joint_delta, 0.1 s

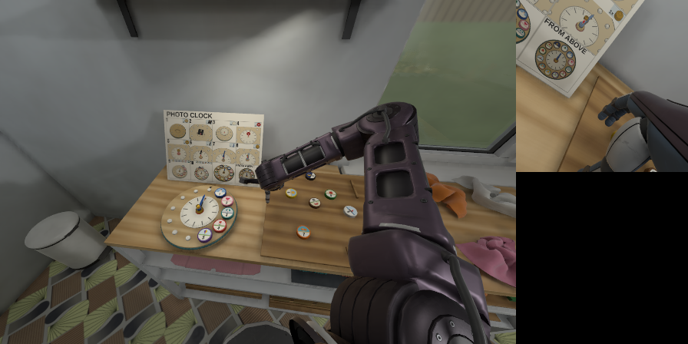R joints 113 55 -140 119 49 -73 123, 466 -292 69, 0 0 -100, 69 -73 0, 63, tips 13 1 104, 20 77 105, 6 77 105, -8 33 55, -18 33 50. Torso joints 607. Base. Camera 123 -44 555, 64 -37 -67, -50 -87 0

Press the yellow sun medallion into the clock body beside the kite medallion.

R475584523444494489461501t500500500i500500500m500500500r500500500l500500500 B500500500
